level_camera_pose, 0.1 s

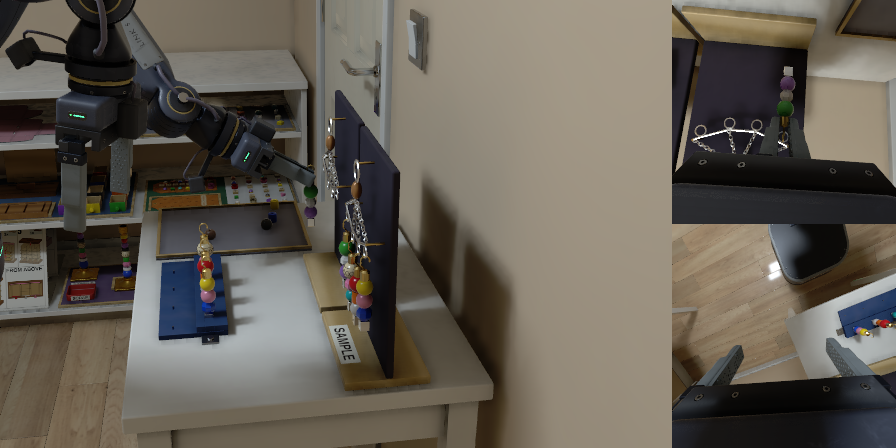R -252 326 855, -12 99 0, 14 2 99, 110. L -45 438 1255, 85 50 14, -16 0 99, 11. Base. Camera 594, 0 38 92, 100 0 0
R437581464488599500514502599110 L489610564585550514484500599011 B500500500

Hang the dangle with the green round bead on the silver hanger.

R437582464 L489610564585550514484500599000
